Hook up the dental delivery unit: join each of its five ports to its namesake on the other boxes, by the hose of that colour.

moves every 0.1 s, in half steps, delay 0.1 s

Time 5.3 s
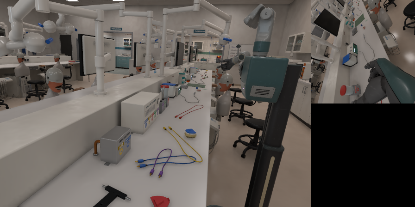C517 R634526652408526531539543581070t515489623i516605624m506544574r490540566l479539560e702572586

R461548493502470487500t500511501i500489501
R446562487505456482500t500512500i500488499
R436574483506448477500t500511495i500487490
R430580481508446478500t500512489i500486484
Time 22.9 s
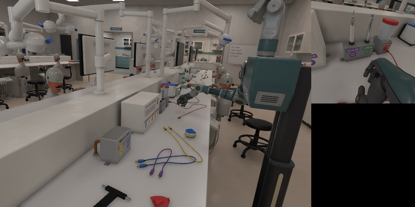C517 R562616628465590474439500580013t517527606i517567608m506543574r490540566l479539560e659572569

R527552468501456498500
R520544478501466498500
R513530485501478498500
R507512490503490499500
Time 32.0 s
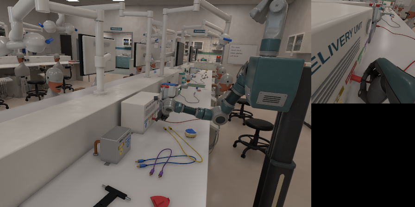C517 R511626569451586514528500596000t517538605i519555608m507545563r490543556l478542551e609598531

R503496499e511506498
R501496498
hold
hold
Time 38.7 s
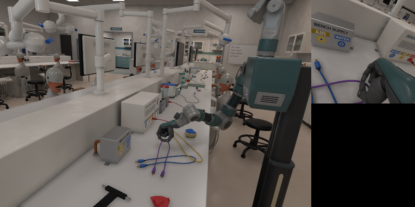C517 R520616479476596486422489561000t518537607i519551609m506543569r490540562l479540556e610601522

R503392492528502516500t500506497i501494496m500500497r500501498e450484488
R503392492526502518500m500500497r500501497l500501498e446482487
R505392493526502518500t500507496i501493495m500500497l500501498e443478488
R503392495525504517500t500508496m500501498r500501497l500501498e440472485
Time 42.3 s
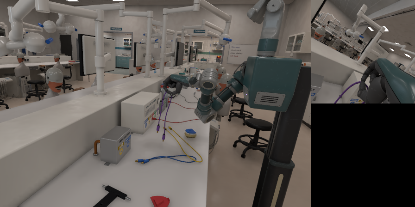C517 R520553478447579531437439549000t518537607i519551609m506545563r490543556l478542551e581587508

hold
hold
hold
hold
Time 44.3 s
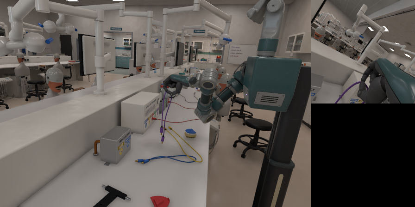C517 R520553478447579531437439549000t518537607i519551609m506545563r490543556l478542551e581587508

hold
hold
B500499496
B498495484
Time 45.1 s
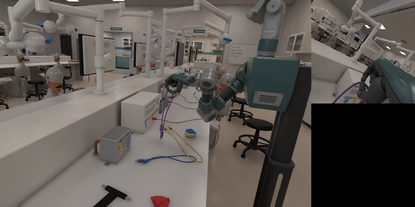C517 R527553498452579538444439556000t518537607i519551609m506545563r490543556l478542551e592587520

Rt500504498i501495497m500499501r500500501l501499501 B491482442
Rm500499502r500499502l501499502 B493486456
Rm500499503 B497492474
Rr500499502
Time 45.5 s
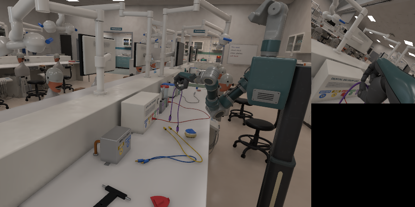C517 R538553518457579543452439563000t518537607i519552609m506544564r490542558l479541552e605587531

Rm500500502l500500501
hold
hold
hold
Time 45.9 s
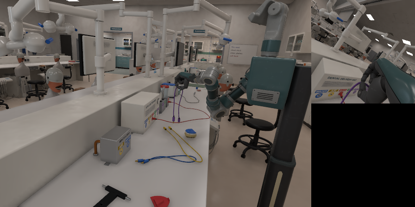C517 R537553517457579543452439563000t518537607i519552609m506544566r490541559l478541554e604587530

hold
hold
hold
hold
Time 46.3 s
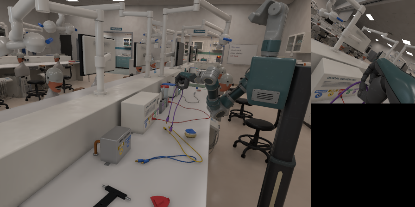C517 R538553518457579543452439563000t518537607i519552609m506544566r490541559l478541554e604587530

hold
R506498512497502501500
R510496531493506503500
R517494560488510504500
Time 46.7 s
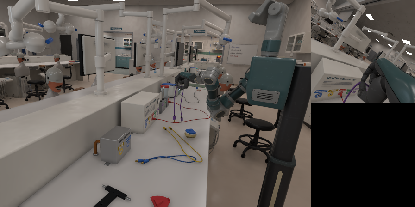C517 R538553520457580543453440565000t518537607i519552609m506544566r490541559l478541554e605587531

R523494584482514505500
R526492600480518508500e531518514
R528494607479520510500t500505497i501495496e534522507
R530494608479520510500i501494496m500500499r500501499
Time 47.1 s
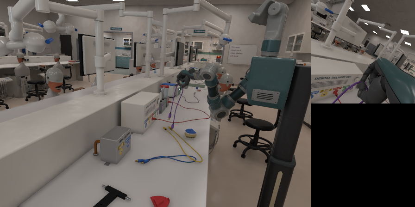C517 R543552540458583536464448578000t518537607i519552609m506544567r490541559l478541554e611591535

R530496608480522511500t501506497m500501498r500501498l501500499
R530500608481522514500t501507496i502493495l500500498e529506532
R528504607481522516500i502492495m500501498r500501498e534504543
R530508605483522518500i501493495m500500498r500501498l500501499e537506538
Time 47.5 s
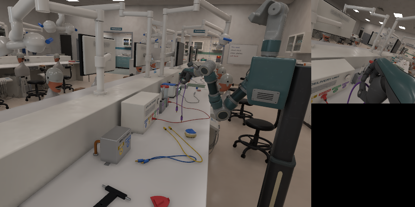C517 R549552563455584530481458589000t519537607i522551608m506545564r490542557l478541552e617592541

R531516604483524518500t499505498i498495497m500500499e537510523
R530524601483524518500i498496497m500499501r500500501l501500501e541514511
R529530600485524519500i500495496r500499501e544514513
R526540596487520515500t500506497i501494496m500500501e558508532
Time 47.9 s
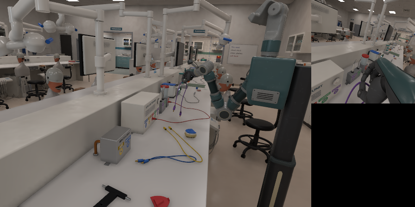C517 R554556582450582527498467594000t518537607i519552609m506544564r490543557l478542552e625595544

R526550593489516509500i502493495m500501499r500500499l500500499e561508535
R525560587491512503500i501494496e556508524
R524568582489506498500i501493495e550508512
R522572578492504494500t500507496e546506510
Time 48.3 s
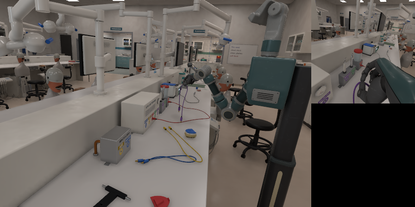C517 R559567601448582526510476596000t518537607i520551609m506545563r490543557l478541551e637596550

R523572576492502494500t501508496i502492495e543502512
R523574576492502494500r500501499
R522574578490502493500m500500499
R520572577491502492500
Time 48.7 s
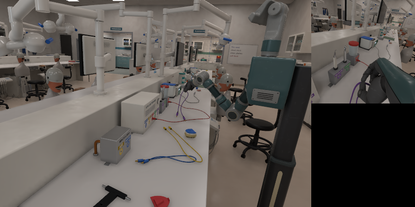C517 R564582617452585521510482598000t518537607i519551609m507545563r490543556l478541551e644597552

R521572572491502492500
R520572567493502493500
R519572561493502495500
R518572556493500495500
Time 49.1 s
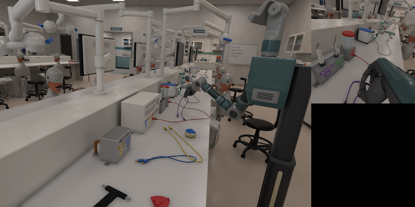C517 R568600634457589515510488599000t518537607i519551609m507545562r490543556l478541551e647595555

R516572555492500494500e509488523
R516570555493502493500
R516570555493502493500
R514570553493500495500
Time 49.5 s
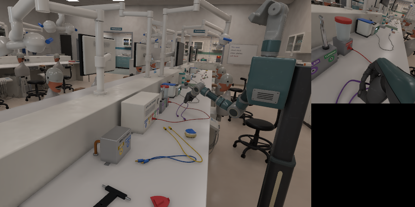C517 R571613644461591511510493599000t518537607i519551609m507545562r490543556l478541551e647593560

R514570553493500495500
R515566552493502495500
R514562546495502494500
R512546535496500495500
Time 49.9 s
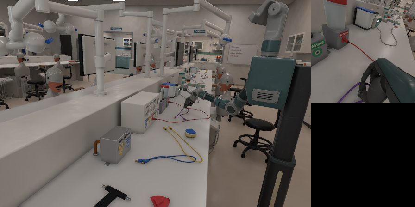C517 R574628655464593505510498599000t518537607i519552609m507545562r490543556l478541551e644589565

R509528523
R505512511
R502502501500500500500t500506497i501494496
R501498496t500504498i501495497m500500501r500499501
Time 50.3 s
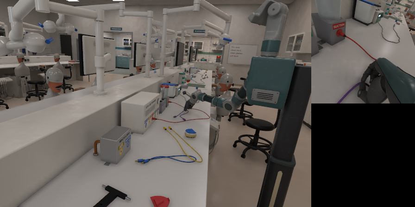C517 R576634660466594504510500600000t517537607i519552609m507545562r490543556l478541551e642587567

Rm500499503r500499502l501500501
R501498496
Rt500502498i500498497m500499503r500499502l500500501
Rt500496499i499506499m500500505l500499501
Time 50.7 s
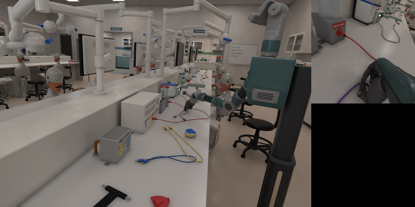C517 R576633659466594503510500600000t517537607i519552609m507544565r490542558l479541552e642587567

Rt500491501i499513499m500500504r500498507l501498505
Rt500490501i498514500m500498505l500499504
R501496498t500493500m500498504l500499503
Rm500500505r500500502l500500502
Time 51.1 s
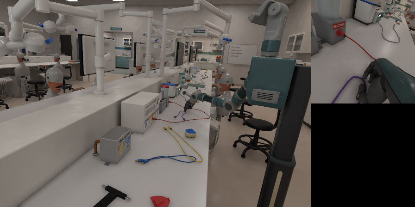C517 R576633659466594503510500600010t517529607i518565608m507543571r490540564l478540556e642587567

Rr500500502
Rr500500501l500500502
R501496496
R501492496
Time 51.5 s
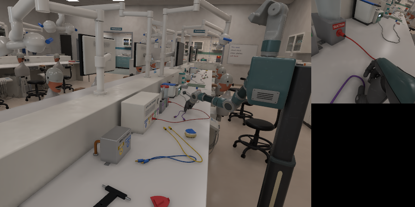C517 R576633660466594503510500600013t517527606i517567608m507543574r490540566l478539558e642586567

R501484496l501500501
R502472497
R505456496500498500500
R510442492500494500500
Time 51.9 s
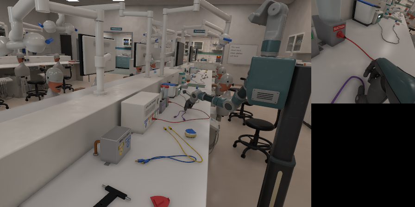C517 R576629659466594503510500600013t517527606i517567608m507543575r490540566l479539559e643586567

R524436483501484503500
R541438472501474503500
R554444464499464504500e589498508
R559450460498460506500
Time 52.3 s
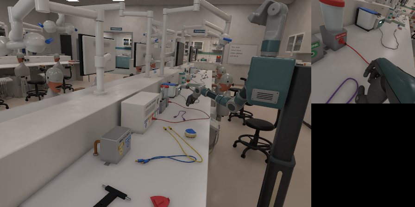C517 R581617656464593499497499600013t517527606i517567608m507543575r490540566l479539559e655587568

R551462465499464504500
R535472473498474503500
R517484485499486502500
hold
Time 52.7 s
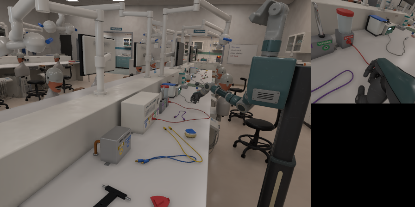C517 R590610650463592491475500597013t517527606i517567608m507543575r490540566l479539559e668586569

R501498496500498500500
hold
hold
B501500507
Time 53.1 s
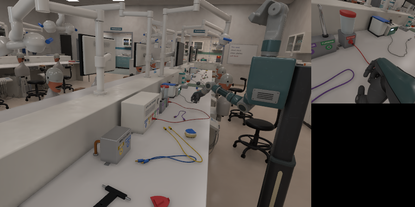C517 R590610649463592490474500596013t517527606i517567608m507543575r490540566l479539559e668586569

B503500522
B506500541
B509500557
B510500564
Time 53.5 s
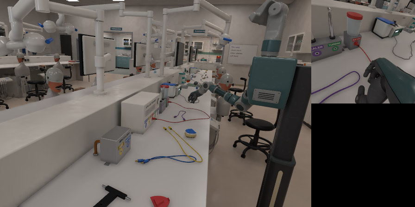C517 R576610645464592487467500594013t517527606i517567608m507543575r490540566l479539559e656586571

B510499563
B508499553
B506499537
B503500517
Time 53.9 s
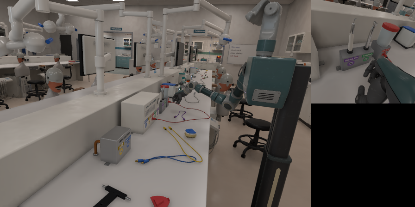C517 R544610633467593481451500587013t517527606i517567608m507543575r490540566l479539559e638586573

hold
R504498498
hold
hold
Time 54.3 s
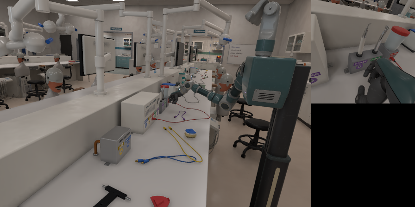C517 R542610631467592481450500587013t517527606i517567608m507543575r490540566l479539559e637586573

hold
hold
hold
hold
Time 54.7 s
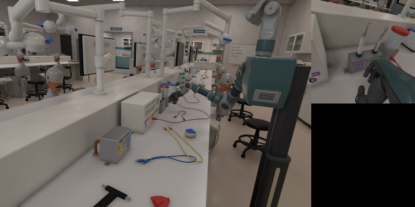C517 R542610631467592481450500587013t517527606i517567608m507543575r490540566l479539559e637586573

R511506495500494500500
R521516490499488502500
R539532486499476502500
R552544480498468503500
R561552479497464505500
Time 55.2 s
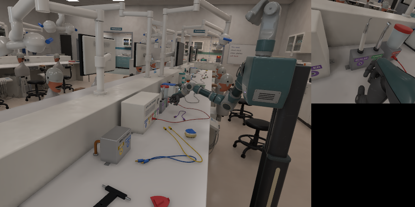C517 R547615629469592477440500580013t517527606i517567608m507543575r490540566l479539559e645586573

R556550478497464505500
R543538483498470503500
R528526488499480502500
R515512493
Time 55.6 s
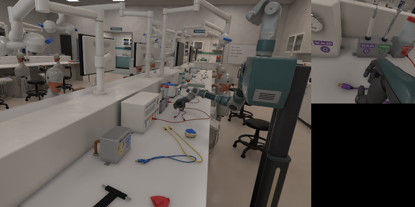C517 R557624626473591468424500565013t517527606i517567608m507543575r490540566l479539559e652586572

hold
hold
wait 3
R501496496
hold
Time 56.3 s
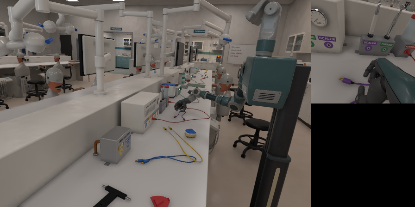C517 R558625625473591467422500563013t517527606i517567608m507543575r490540566l479539559e652586572

hold
hold
R496506492504494498500
R489516488506490495500
R479530481510486492500
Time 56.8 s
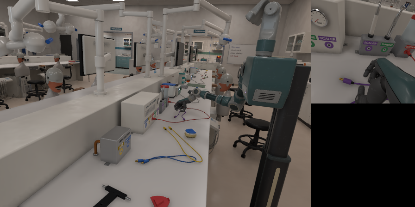C517 R557626624475591468421500561013t517527606i517567608m507543575r490540566l479539559e651586572

R474538477514484490500
R480542479513486492500
R489534485511492495500
R497524491
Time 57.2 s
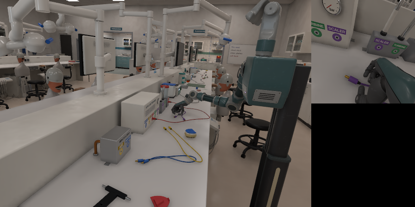C517 R553634621484595473415500553013t517527606i517567608m507543575r490540566l479539559e647587572

R500512493503500499500
hold
R501500498
hold
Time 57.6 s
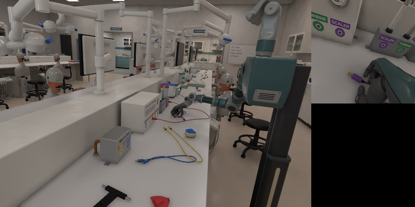C517 R553637621484596475415500553013t518527606i517567608m507543575r490540566l479539559e647587571

hold
R502498497t500503500i500497500
R502496497t500505500i501495500
hold
R502498497t500503500i501495500
Ri500495500
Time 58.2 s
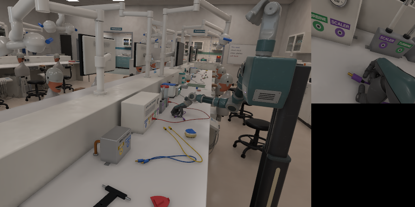C517 R553637621484596475415500553006t518531606i518562608m507543575r490540566l479539559e647587571

Rt500502500i500495500
R501498498t500502500i500495500
Rt500503500i501495500
Rt500503500i501495500
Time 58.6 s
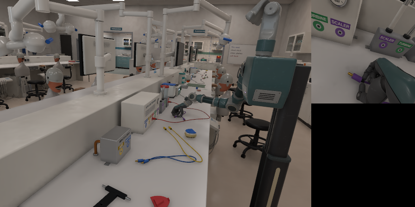C517 R553637621484596475415500553001t518534606i519556608m507543575r490540566l479539559e647587571

Rt500503500i501495500
Rt500499499i500499499
Rt500503498i500496497m500500498r500500499l500500499
R501494498t501506497i501494496m500500497r500500497l500500497
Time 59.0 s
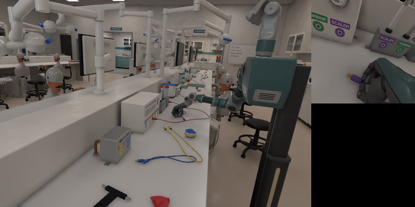C517 R553637621484596475415500553000t517534606i519553608m507543575r490540566l479539559e647587571

R501484498t501507497i502493496m500500497
R502466497i501495498m500500497r500500497l501500497
R502454497t500504498m500500497r500500497l501501498
R502454497t500503499i499497499m500500497r500500497l500500498
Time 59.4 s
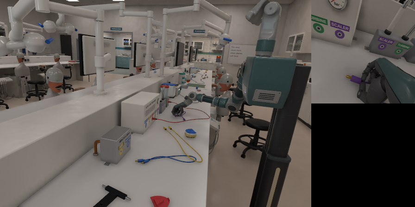C517 R553632621484596475415500553000t518536606i520552608m507543571r490540563l479539556e649586572

R502466497i500497498m500500497l500500498
R502480497m500500497r500501498l500501498
Rm500501498l500501499
hold
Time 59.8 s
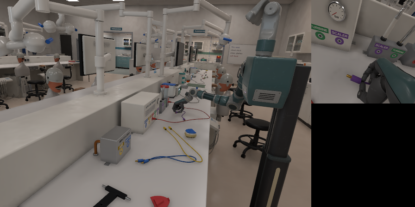C517 R553627621484596475415500553000t517535606i519553608m507544567r491540560l479540553e650585573

hold
R500492500500506500500
R498486503499514502500
R497476508496526502500
R499468512495538504500
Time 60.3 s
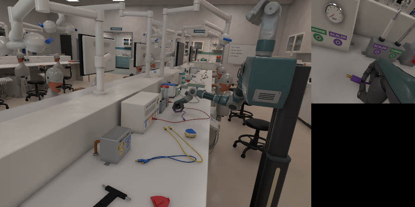C517 R553625621482595475419500558000t517535606i519553608m507544566r491541559l479541553e650585573

R497458515494546505500
R497456515494550508500
R496458517494550508500
R495464521494550508500
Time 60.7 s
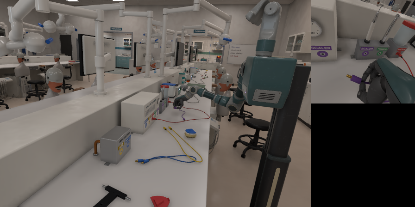C517 R552617625470593479442500581000t517535606i519553608m507544566r491541559l479541553e648589569

R492474526497550508500
R491488530497552508500
R491502530499552509500i501496498r499501500
R491514530498550511500
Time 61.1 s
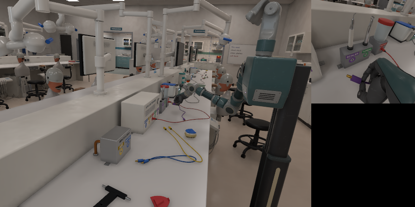C517 R550613632459591489474500597000t517535606i519553608m507544566r490541559l479541553e640593564

R490524525499550509500t501504498
R491532523500550510500m500500499r500501499
R489538519502548508500i501495497l500500499
R486540517503540507500t501505498r500501498
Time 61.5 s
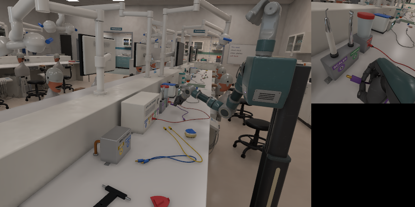C517 R547618638451587504509500600000t518535606i519553608m507544566r490542559l479541553e629597556

R477540513502528504500t501506498i501494497m500500498l500501498
R470538511502516504500r500501498
R475530507502508501500t501506497
R483520503t500505498i500495497
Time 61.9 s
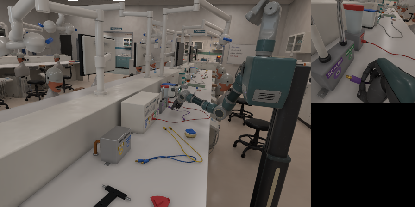C517 R542627641450586513526500596000t518536607i520552608m507544564r490543557l478542551e620596553

Rt500504499i500496498m500500501r500499501l501500501
Rm500500502l501499502
Rr500499502
R501498498t501504498m500500502
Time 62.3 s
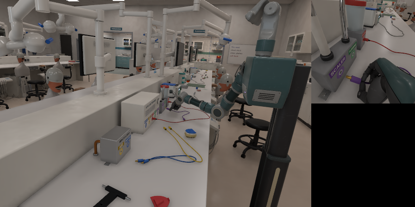C517 R541629642450586514527500596000t517535607i519552609m507544565r490542558l479541553e619596553

hold
R500498500
R493498507
R484500513
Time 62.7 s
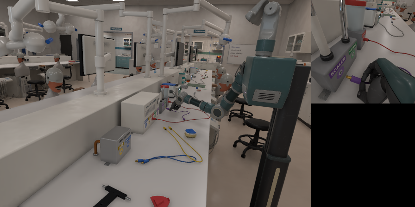C517 R540629642451586514527500596000t517535607i519552609m507544566r490542559l479541553e619595554

R479500512
R481500506
R483496503
R488496499
